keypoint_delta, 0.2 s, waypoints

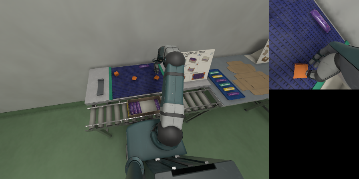R 233 678 676, 17 85 -49, -20 52 83, 18, tips 16 30 124, 21 63 126, 4 64 125. Base. Head -7 56. Camera 1610, 0 83 56, 100 0 0

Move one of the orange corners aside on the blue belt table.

R500501500500497496498502503t500500501m500499500 B500500500
